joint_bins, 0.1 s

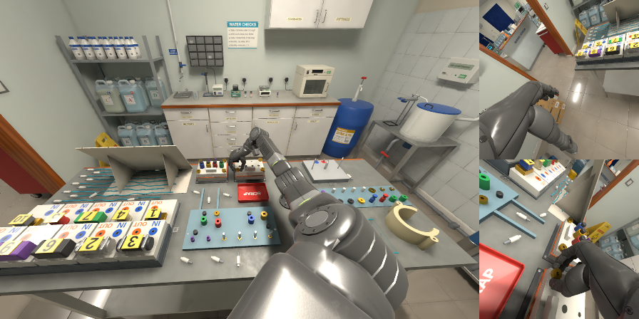R joints 37 46 3 50 67 -84 -69, 489 -541 75, -1 0 -100, 77 64 -1, 18, tips 16 29 125, 24 62 126, 6 63 126, -10 40 66, -21 39 60. L joints 65 106 -19 100 105 -97 4, 260 522 486, 0 0 -100, -100 0 0, 96, tips 15 12 123, 21 -106 124, 4 -106 125, -13 -107 122, -28 -104 102. Torso joints 384. Base. Head -48 38. Camera 48 -65 640, 53 -59 -61, -75 -67 0

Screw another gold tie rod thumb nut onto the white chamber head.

110 128 137 152 123 141 163 8 128 130 127 128 127 127 128 128 127 128 128 126 128 128 127 128 128 128 128 128 128 128 255 128 128 128 128 128 128 128 128 128 128 128 128 128 128 128 128 128 128 128 128 128
